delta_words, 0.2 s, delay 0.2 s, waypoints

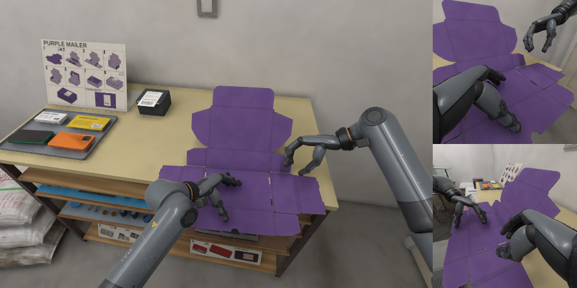R 234 489 402, -43 83 -34, -69 -6 72, 30, tips 16 24 124, 26 70 125, 6 70 124, -15 70 121. L 43 566 340, 62 78 -11, -30 11 -95, 96, tips 16 12 122, 29 -105 124, 6 -105 125, -18 -106 121. Base. Camera 1445, 0 70 71, 100 0 0

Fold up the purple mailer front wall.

R left 35 down 10 away 4 tipaway 8 ccw 13 tipright 9 open 1t500500500i500500499m500500500r500500500 L left 5 up 23 near 15 tipaway 9 cw 1 tipleft 1 close 30t500481502i499516501m500518500r502520500 B500500499
